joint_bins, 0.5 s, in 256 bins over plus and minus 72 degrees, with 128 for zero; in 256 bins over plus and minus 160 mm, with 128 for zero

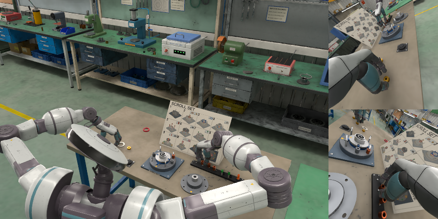R joints -24 115 53 106 111 -43 -19, 736 -312 43, 0 0 -100, 66 75 0, 20, tips 21 38 153, 34 78 155, 9 78 155. L joints 135 65 -102 102 117 -56 -40, 722 274 44, 0 0 -100, -35 94 0, 31, tips 21 -32 153, 34 -83 154, 9 -84 155. Torso joints 306. Base. Camera -525 -457 1104, 83 25 -50, 29 -96 0

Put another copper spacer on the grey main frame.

128 128 128 128 128 128 128 0 128 132 128 128 123 128 128 123 128 128 128 128 128 128 128 128 66 128 128 128 128 128 128 128 128 128 128 128 128 128
